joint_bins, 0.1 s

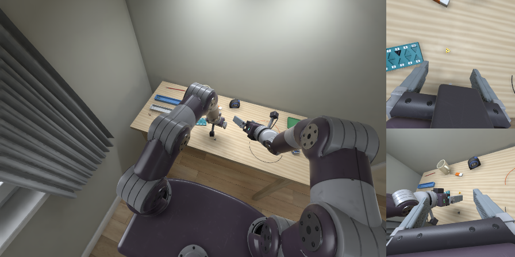R joints -4 5 65 89 -44 -44 -136, 520 -53 264, 69 52 -50, 35 -85 -40, 94. L joints -11 61 20 74 -24 0 30, 597 81 76, 43 -9 -90, -10 -99 5, 94. Torso joints 815. Camera 10 24 879, 52 19 -83, 35 -94 0

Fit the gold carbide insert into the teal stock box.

128 128 128 128 128 128 128 255 128 140 109 133 130 132 126 212 128
